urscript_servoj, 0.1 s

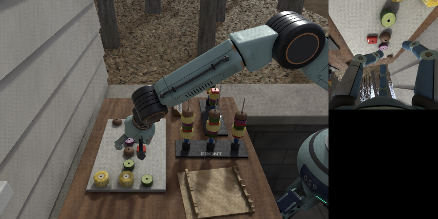R joints 16 40 72 -35 51 50, 580 -304 107, 6 -53 -85, 69 -59 42, 51, tips 0 -8 147, 47 27 147, -33 19 147. Torso joints 211. Base. Camera 724 313 656, -31 -76 -57, -92 38 -1
servoj([0.2878, 0.6973, 1.2486, -0.6085, 0.8900, 0.8667])
rq_move(164)
set_thumb([0.000, -0.008, 0.147])
set_index([0.047, 0.027, 0.147])
set_middle([-0.033, 0.019, 0.147])
set_torso([0.211])
set_base([0.000, 0.000, 0.0000])

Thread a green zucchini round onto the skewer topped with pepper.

servoj([0.2534, 0.7529, 1.2303, -0.6355, 0.8827, 0.9336])
set_base([0.000, 0.000, -0.0001])
